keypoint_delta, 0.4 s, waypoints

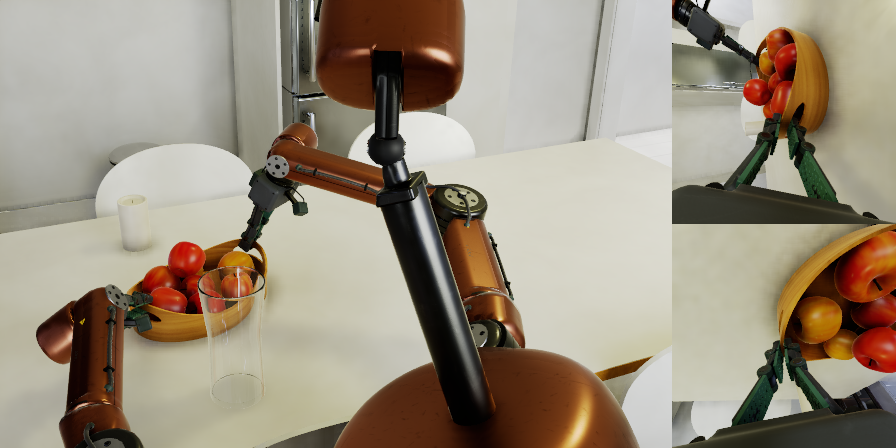R -187 798 1612, -41 89 19, -48 -4 -87, 5. L -363 801 1343, 20 35 91, -24 92 -30, 14. Camera 1618, 0 43 91, 100 0 0

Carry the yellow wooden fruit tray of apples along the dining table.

R500501499509501515492499483 L501501501499507498504488504
